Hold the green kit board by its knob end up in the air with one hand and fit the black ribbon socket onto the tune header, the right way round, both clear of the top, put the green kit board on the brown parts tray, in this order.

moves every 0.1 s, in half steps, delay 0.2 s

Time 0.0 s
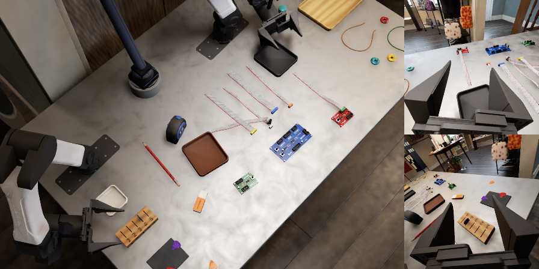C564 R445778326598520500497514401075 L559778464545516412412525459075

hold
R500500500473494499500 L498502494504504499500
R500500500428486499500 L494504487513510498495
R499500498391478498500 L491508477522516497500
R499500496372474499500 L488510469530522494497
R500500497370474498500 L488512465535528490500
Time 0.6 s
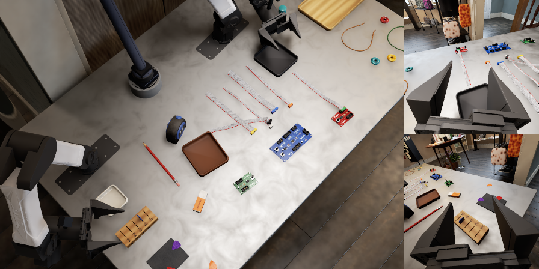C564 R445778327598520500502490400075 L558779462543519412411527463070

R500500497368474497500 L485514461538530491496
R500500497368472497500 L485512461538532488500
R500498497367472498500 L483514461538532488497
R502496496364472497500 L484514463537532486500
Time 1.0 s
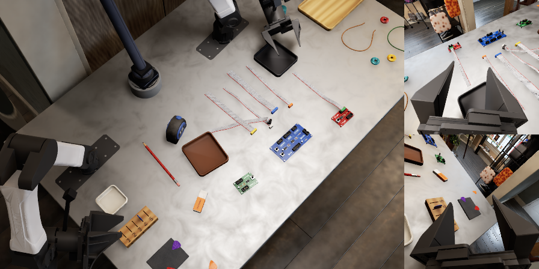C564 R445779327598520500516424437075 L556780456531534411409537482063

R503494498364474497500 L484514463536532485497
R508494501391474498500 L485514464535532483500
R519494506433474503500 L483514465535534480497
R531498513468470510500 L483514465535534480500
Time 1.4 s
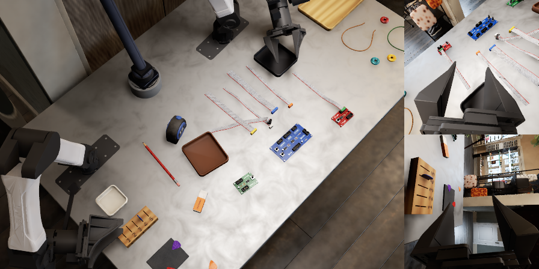C564 R445780327598521501520403513075 L553783450518550415411545507057

R540504523484464516500 L482514467533534482497
R546508527487460519500 L483514465532534480500
R551510528486458522497 L482516467532536480497
R551510528484458523500 L483514468531536478500
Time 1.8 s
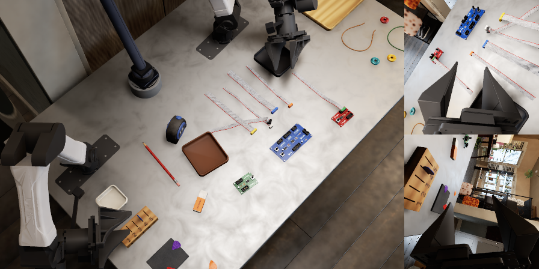C564 R450780330595527514520409535075 L551785444510563423421551532051

R552510529483458521500 L483514468530536479497
R552510529482458523500 L484514470528536478500
R555510530482458523500 L484514470528536478497
R554510528479458522500 L482514471529536475500
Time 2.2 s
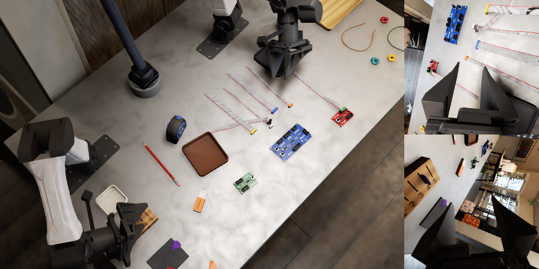C564 R459782335585539534521414546072 L548787438505574433436554555045

R556510527479458522497 L484512470528538473497
R556512527478460520500 L484512470526538474500
R556516527479460522500 L484512470526538474497
R556518527478460520500 L484512470525536473500
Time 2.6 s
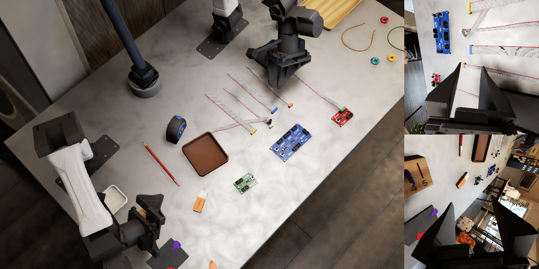C564 R469784341569554548518423561072 L546789432505583444457552574039

R557516526478460520500 L487510470524538471497
R557514526475462520500 L488510469522536472500
R558514528474462518496 L490510468521536471497
R558516530473462517500 L489510466521536471500
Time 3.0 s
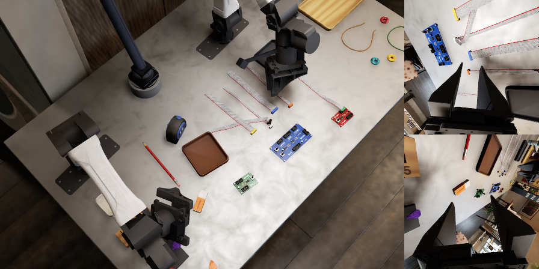C564 R478786345550567554510433574069 L544791427508589454482546587033

R561516531473462517500 L489510466521536471500
R561516531471464515500 L490508468518534470500
R561516531470464513500 L491508470515532472497
R561516531468466513500 L492506474513526476500
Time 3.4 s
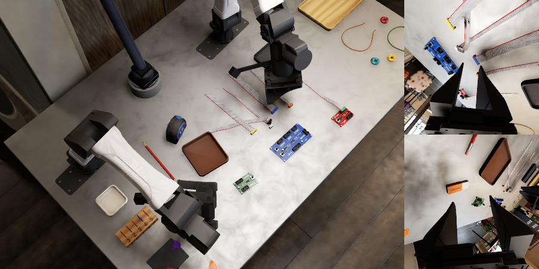C564 R489788350532580551497447585065 L542793421515591462508537592030

R561516531466466511497 L495504479510520483500
R562516530466466507500 L499502484505514489500
R563516531466466504500
R565516530465466502500
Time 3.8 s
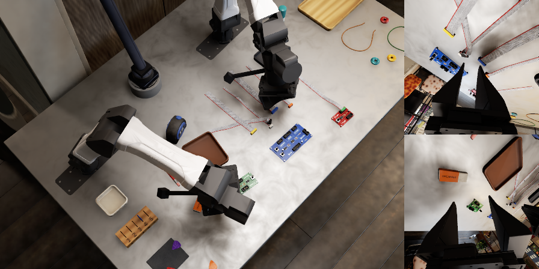C564 R499791355517590540482463591062 L540795417521592466525529592027

R566518532464468501497
R569518532464468498500
R572518533463466496500
R571516531465468492500
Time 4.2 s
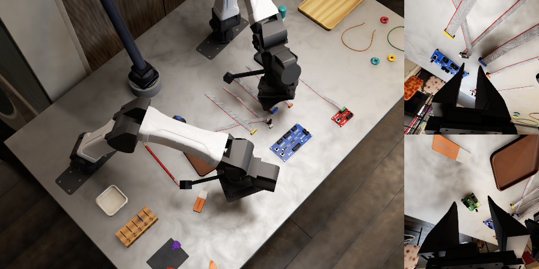C564 R511793360511597523464482592059 L540795417521592466527528592027

R567516529467470491500
R556514524473476492500
R547512518480482492500
R532508512488488494500
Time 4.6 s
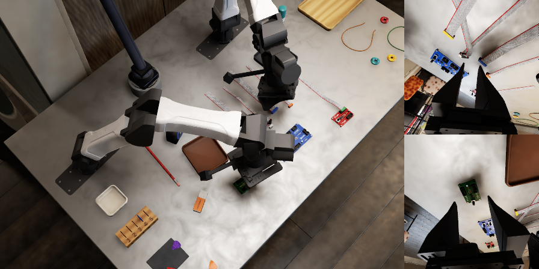C564 R522795365513599505448502586059 L540795417521592466527528592027

hold
hold
R508506501497498500500
hold
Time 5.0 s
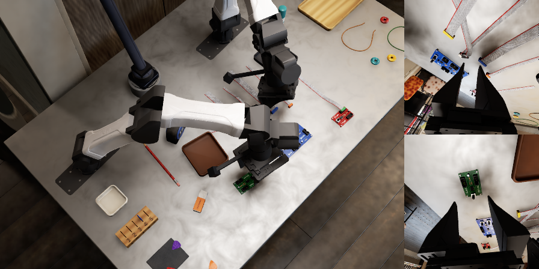C564 R526796367516599500444509582059 L540795417521592466527528592027

R507506500497498500497 L504496492500502497503
R507514503498498504497 L502504489500500497500
R508526504498498511500 L499514484497498500500
R509538506498498518500 L497526478496498501500
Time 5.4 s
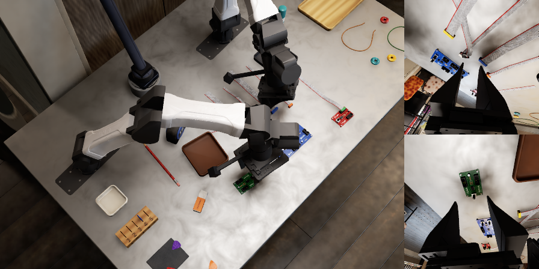C564 R526796367516599499444509582056 L540795417521592466527528592030

R506544505498498521500 L494540475495496503503
R503546505498498518500 L491546480496496505500
R501542504 L491542487497496507500
R501534502499500506500 L491528491
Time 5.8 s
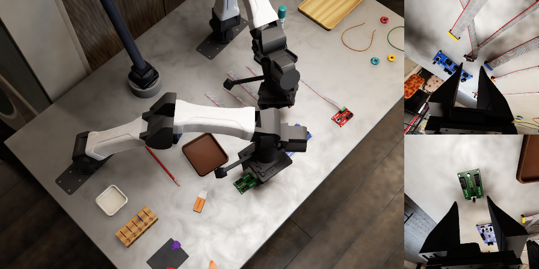C564 R528801367507600499442505582056 L540798413521591464526531592033

R500526500
R498526501500500503500
hold
hold
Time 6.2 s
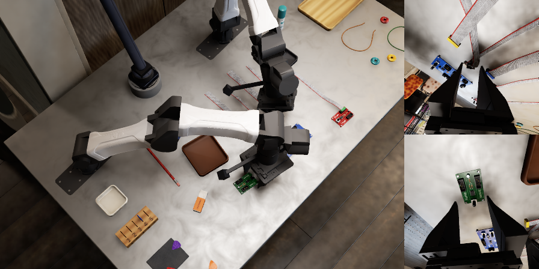C564 R529805367506600499442504581056 L539802411520591463524532592033

hold
R498516501 L498516497503496500500
R497520502500500503500 L504522495503490500500
R493524505499500506500 L505526494
R493524505499500506500 L505522494503494500500
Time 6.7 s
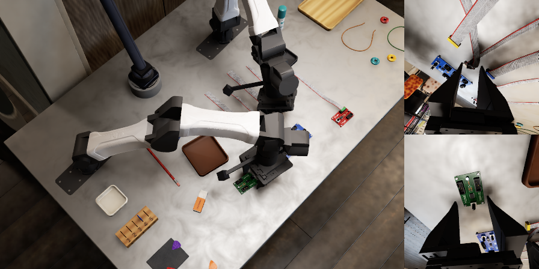C564 R529806368505600499442503581056 L539802411520591463523532592033

R495522506 L502518496
R493522505499500506500 L500512497
R493524505
hold
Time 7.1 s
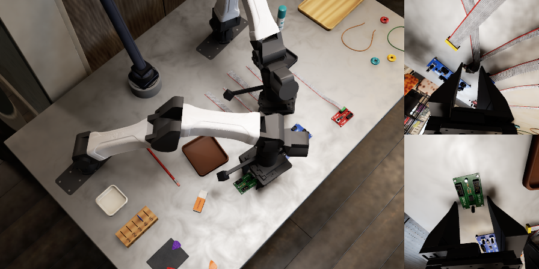C564 R528808368504600499442503581056 L540805411521591465520531593033

hold
L505504497500498497500
L507502495499498496500
L508502494
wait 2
L510498490497498495500
R493524505499500506460 L512494486497498495467
R493524505499500506460
R495524503499500506460 L511492485
R497522500500500503490
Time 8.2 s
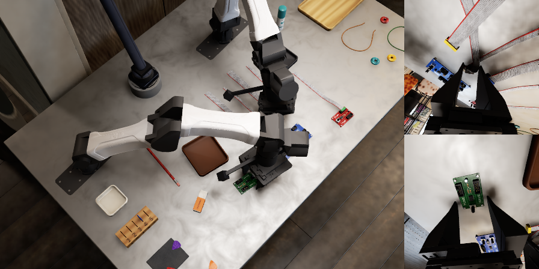C564 R528808368503600499442502581050 L540805411522591466520531593018

R497520500500500503490
R496510501500500503490 L510490493
R496496501498500501500 L512484496496500498500
R493480500500500500500 L517478500497500500500
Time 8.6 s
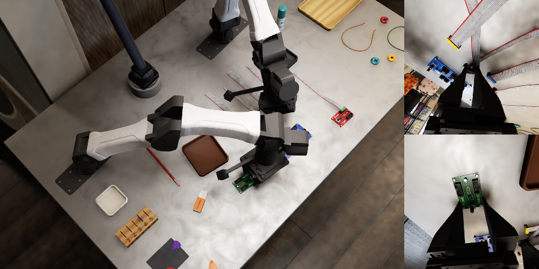C564 R527808369503600500442502581039 L541805410522591465520531593016

R490464500 L525474504498500501500
R492446503499500496500 L537472504
R495434503 L547476504
R501432502 L551482503498500501500
